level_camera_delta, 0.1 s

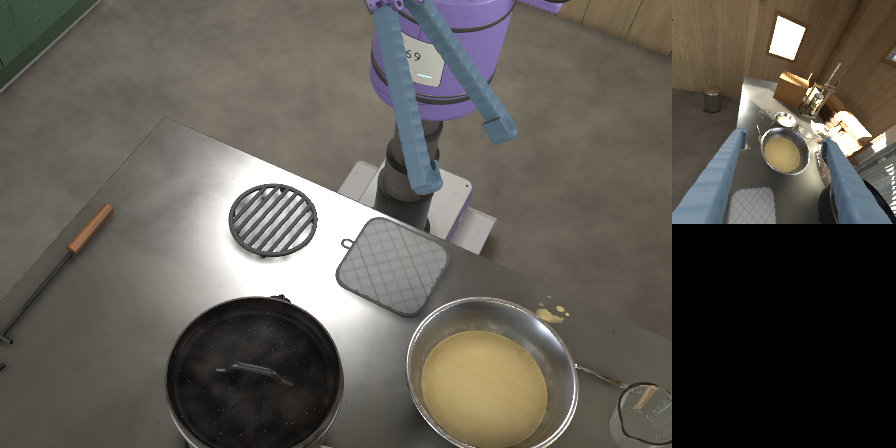R 262 947 810, 46 61 -64, -66 -24 -71, 190. Camera 1343, 5 81 58, 100 -6 0

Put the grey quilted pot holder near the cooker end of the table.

R479548513506496500500
